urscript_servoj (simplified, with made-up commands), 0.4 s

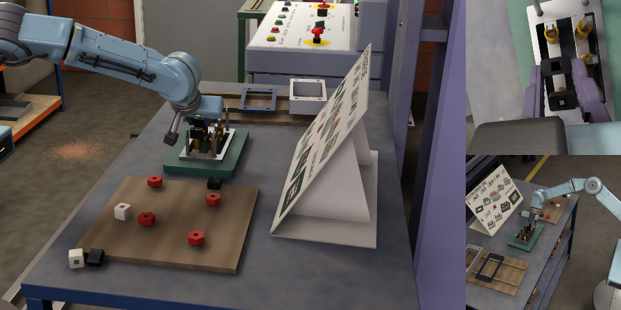R joints 24 63 48 68 -19 68 -106, 708 103 89, 1 66 -75, 100 0 0, 27. Torso joints 504. Base. Camera 1021 -1163 615, -16 89 -43, 98 17 0
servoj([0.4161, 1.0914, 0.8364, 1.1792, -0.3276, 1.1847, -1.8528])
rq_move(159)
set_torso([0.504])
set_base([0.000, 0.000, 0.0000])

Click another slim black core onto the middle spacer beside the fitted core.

servoj([0.4140, 1.1081, 0.8311, 1.1841, -0.3269, 1.1622, -1.8534])
rq_move(255)
set_base([0.000, 0.000, -0.0002])
